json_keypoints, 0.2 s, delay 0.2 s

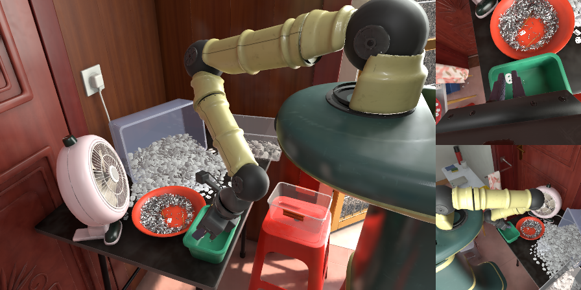R 372 62 69, 56 -1 -83, -3 -100 0, 15. Camera 118 552 640, 32 -80 -51, -93 -36 -3
{"arm": {"points": [304.3, 64.1, 168.5, 372.2, 79.8, 69.3, 371.1, 44.9, 69.1]}}

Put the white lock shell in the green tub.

{"arm": {"points": [303.2, 64.9, 124.2, 371.0, 79.3, 24.9, 370.0, 47.2, 24.8]}}
